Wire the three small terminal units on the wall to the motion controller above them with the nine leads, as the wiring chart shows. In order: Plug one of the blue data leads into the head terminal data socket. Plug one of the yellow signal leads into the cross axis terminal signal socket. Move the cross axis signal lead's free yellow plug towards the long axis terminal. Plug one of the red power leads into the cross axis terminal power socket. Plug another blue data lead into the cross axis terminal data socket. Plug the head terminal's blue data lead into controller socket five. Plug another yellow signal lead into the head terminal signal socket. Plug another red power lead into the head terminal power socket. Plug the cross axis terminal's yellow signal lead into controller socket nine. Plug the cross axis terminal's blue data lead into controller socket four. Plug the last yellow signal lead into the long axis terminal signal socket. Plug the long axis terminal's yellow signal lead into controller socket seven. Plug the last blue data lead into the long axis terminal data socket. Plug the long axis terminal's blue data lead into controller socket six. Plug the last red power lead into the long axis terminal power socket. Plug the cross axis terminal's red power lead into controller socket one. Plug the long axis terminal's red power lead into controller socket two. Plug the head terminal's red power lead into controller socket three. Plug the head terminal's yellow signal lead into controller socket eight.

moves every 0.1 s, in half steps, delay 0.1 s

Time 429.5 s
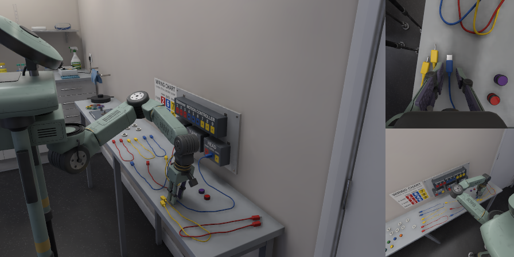C520 R483665506484597520576500564028e441590567

hold
hold
hold
R502502501
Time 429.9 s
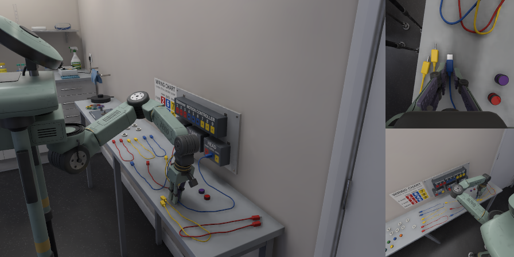C520 R483665506483597520577500564015e441590567

hold
hold
hold
hold
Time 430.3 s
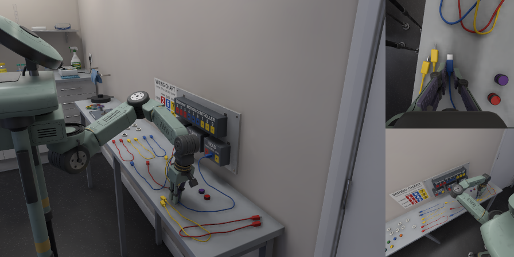C520 R483665506483597520576500564014e441590567

hold
R500486500
R500466500500502500500
R502440492500518500500
R505428482502538501500
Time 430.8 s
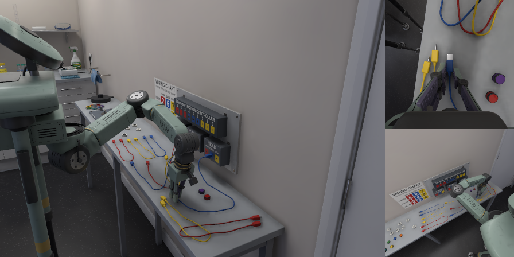C520 R483662506484597520577500564014e441589567

R506440476503556502500
R506460473505568503500
R500476475508574502500
R495482476511576501500
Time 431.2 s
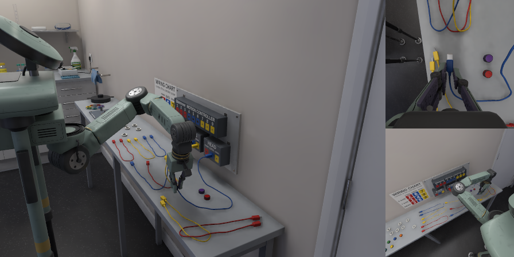C520 R484650502491596526594500533014e442585563

R488482480516572500500
R485480482519572499500
R480472482522572494500
R477464485523570492500
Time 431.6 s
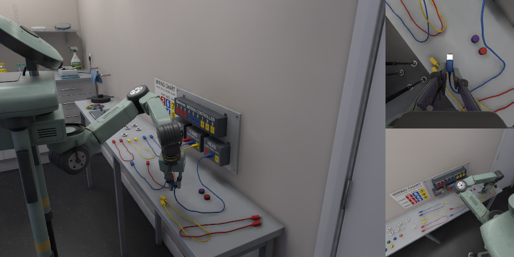C520 R482646498508593537598499480014e444582559

R472444484523568488500
R469424485521568487500e470472508
R464400491517564486500e459482525
R461386501513560489500
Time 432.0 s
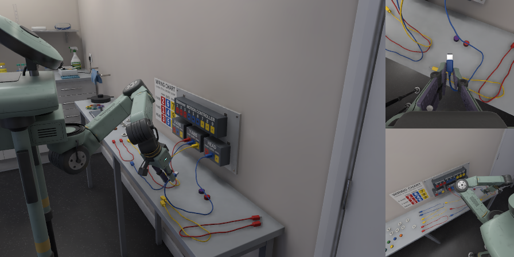C520 R476634494536584540576499435014e440576559

R459382516511550488500
R457382528510542487500e427502553
R454390545509532484500e401498559
R451398562508524482500e361494564
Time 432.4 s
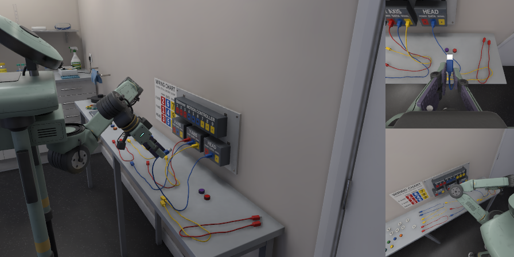C520 R468611496557577529546500411014e428575568

R453418584506510485500e330500563
R459440601504496493500e323512550
R471462617498484503500e330522533
R486484623492478514500e369530521
